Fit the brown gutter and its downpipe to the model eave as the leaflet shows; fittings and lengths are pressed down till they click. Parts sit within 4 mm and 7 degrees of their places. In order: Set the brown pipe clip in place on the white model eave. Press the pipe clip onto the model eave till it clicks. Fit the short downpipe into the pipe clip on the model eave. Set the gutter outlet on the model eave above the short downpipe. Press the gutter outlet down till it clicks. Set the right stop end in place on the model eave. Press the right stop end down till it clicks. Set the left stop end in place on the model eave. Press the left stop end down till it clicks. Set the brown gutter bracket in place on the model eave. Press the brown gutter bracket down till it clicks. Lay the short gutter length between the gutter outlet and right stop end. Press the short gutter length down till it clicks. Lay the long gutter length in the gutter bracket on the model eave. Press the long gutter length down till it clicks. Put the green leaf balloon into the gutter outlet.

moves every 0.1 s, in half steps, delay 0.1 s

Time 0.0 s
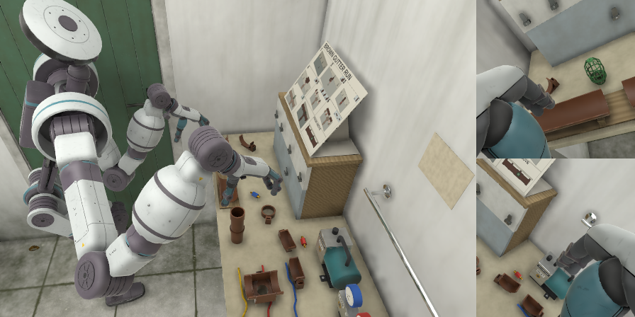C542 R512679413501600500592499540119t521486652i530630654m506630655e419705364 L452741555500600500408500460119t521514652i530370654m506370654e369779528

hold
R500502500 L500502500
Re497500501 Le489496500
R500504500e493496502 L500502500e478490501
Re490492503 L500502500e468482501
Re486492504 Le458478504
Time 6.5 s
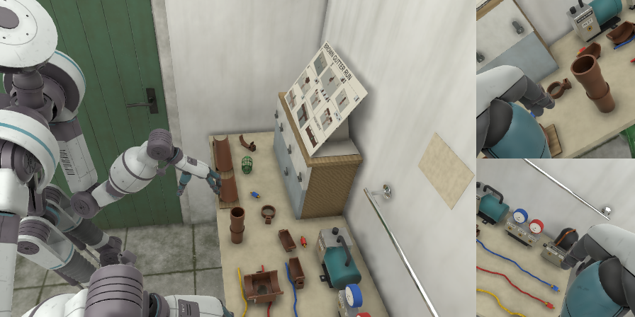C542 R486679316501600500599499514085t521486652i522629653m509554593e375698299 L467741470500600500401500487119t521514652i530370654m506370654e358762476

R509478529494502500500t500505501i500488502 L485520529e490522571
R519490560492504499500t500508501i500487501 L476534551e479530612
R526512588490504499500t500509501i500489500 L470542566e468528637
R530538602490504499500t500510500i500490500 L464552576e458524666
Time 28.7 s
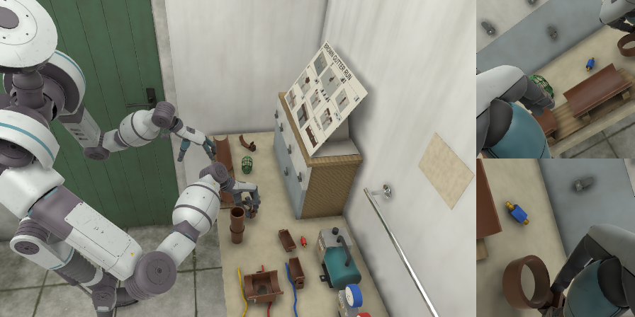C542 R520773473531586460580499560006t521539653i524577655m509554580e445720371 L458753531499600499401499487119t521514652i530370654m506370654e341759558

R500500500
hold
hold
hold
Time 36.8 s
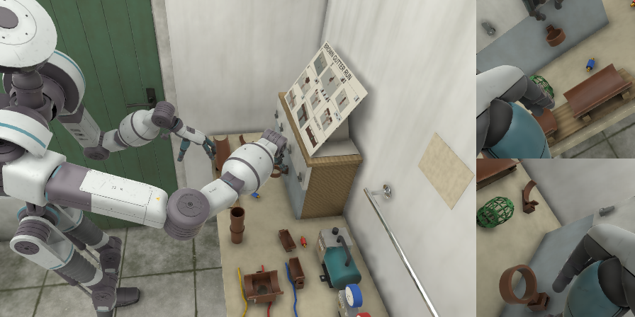C542 R552744516544590506487500599019t521531653i522586655m508554593e469687398 L458753531500600500401500487119t521514652i530370654m506370654e341759558

Rt500490502i500513502m500499512
R498502499t500474502i503527502m498516540
Rt501467500i508532500m499550556
Rt501469497i510528497m501566544
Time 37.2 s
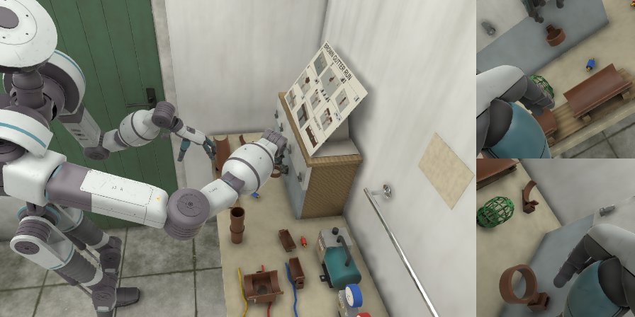C542 R552744516544590506487500599039t521519656i523601657m508555612e469687398 L458753531500600500401499487119t521514652i530370654m506370654e341759558

Rt500480496i508517496m502550518
Rm502526501
Rm501514499
hold
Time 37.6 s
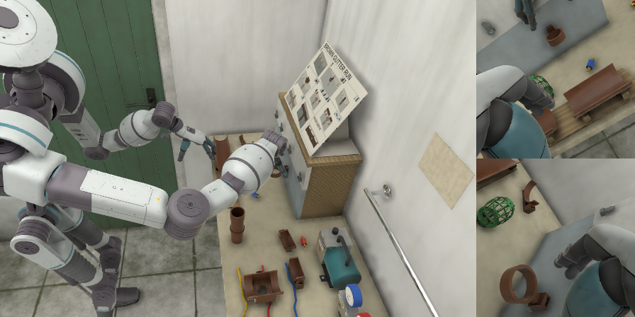C542 R552745516544590506487500599116t522488652i533626655m509621655e469687398 L458753531500600499401499487119t521514652i530370654m506370654e341759558

Rt500499500i500504499
hold
Rt500503501i500501500m500499500
R493498491499504502500t500509501i500495500m500496500
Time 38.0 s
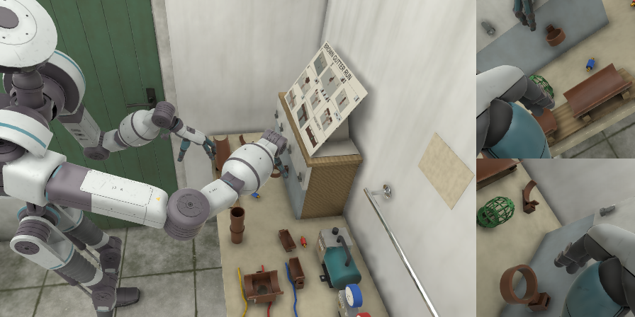C542 R552745516544590506487500599119t521486652i533629654m509630654e469687398 L458753531500600500401499487119t521514652i530370654m506370654e341759558

R481494476501510503500t500511501i500492501m500492500
R466488454501520504500t500511500i500492499m500490500
R452484432499528508500t500510500i501496498m500490500
R442478420500534511500t500510500i501497498m500490500e486484402
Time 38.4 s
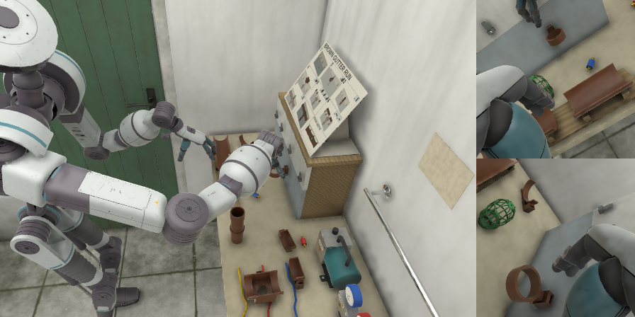C542 R549744512543590503494500600102t521498653i533618657m509622654e468686391 L458753532499600499401499487119t521514652i530370654m506370654e341759558

R437478414500538511500t500507500i500496499m500489500
R436480411502538511500t500507500i500493500m500489500
R438478412502538511500t500505500i500491500m500495500
R439478410502538511500t500504500i500495500m500495500
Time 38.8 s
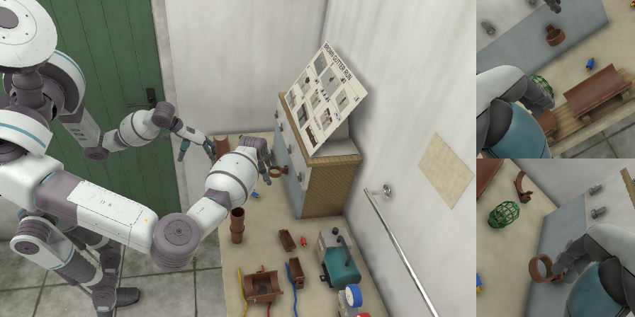C542 R536739495536593493519499598081t521508653i534612655m509608654e464684371 L458753531500600499401499487119t521514652i530370654m506370654e341759558

R436478411502538511500i500496500m500497500
R437480410502538511500t500502500i500499500m500499500
R437478410504538512500t500509500i500495500m500496500e461492420
R438480412505538510500t500501500i500498500m500499500
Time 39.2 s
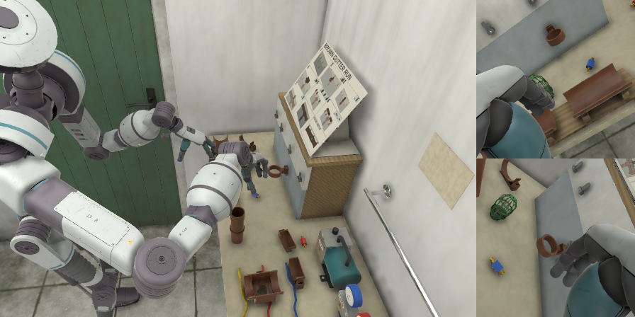C542 R523735477528595488544499590072t521512653i534606655m509604654e457685354 L458753531500600499401499487119t521514652i530370654m506370654e341759558

R441482415505538510500t500498500
R445492421505538510500m500502500
R452502428505538510500m500501500
R463520444504534508500
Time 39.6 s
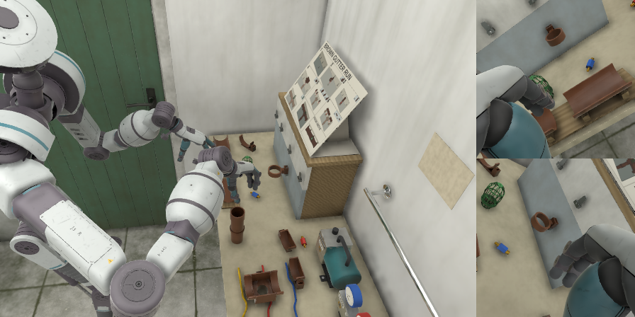C542 R509731458517598486569498573070t521513653i534603655m509603654e445684336 L458753531500600499401500487119t521514652i530370654m506370654e341759558

R476528466504526506500
R490528486502516505500
hold
hold
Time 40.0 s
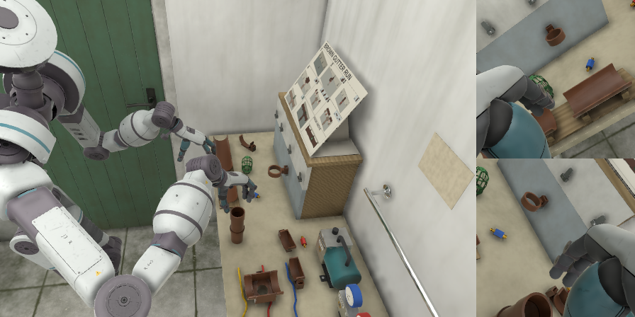C542 R505735451511598487579499561070t521513653i534603655m509603654e442687333 L458753531500600499401499487119t521514652i530370654m506370654e341759558

R500500500
hold
R500504500
R500522500e500502500
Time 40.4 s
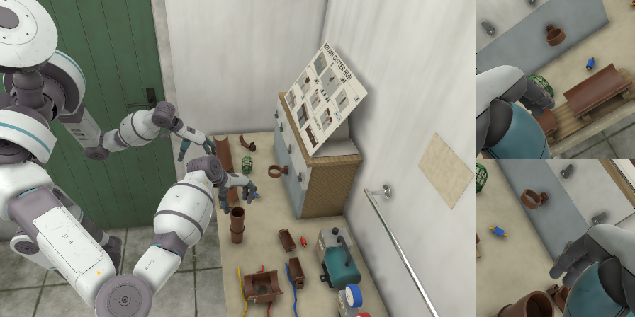C542 R505736451511598486579500561070t521513653i534603655m509603654e442687333 L458753531499600499401499487119t521514652i530370654m506370654e341759558

R502540501
R501550498
R500548500
R500546500
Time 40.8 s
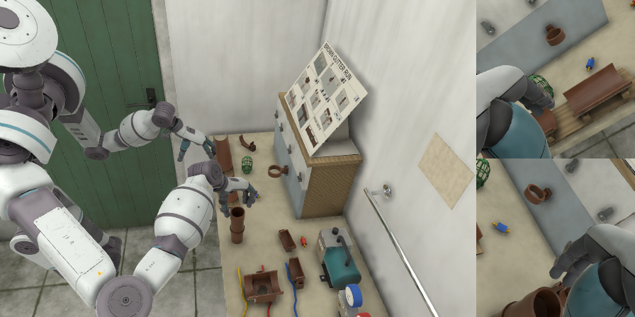C542 R505743451511598486579500561070t521513653i534603655m509603654e441690334 L458753532499600499401499487119t521514652i530370654m506370654e341759558

R500538500
R500522500
hold
hold
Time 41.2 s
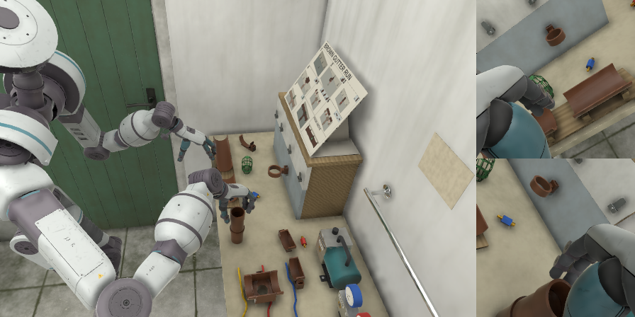C542 R505750451511598486579500561070t521513653i534603655m509603654e440693334 L458753531499600500401499487119t521514652i530370654m506370654e341759558

Rt500503500i500498500m500498500
Rt500506500i500495500m500495500
hold
Rt500504500i500495500m500495500
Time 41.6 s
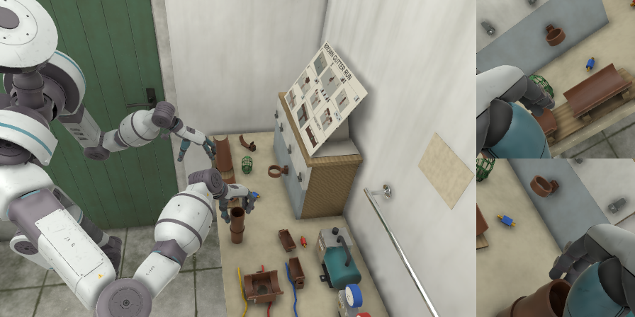C542 R505750451511598486579500561061t521518653i534599655m509599654e440693334 L458753531499600499401499487119t521514652i530370654m506370654e341759558

Rt500504500i500495500m500495500
Ri500495500m500495500
Rt500503500i500495500m500495500
Rt500504500i500495500m500495500
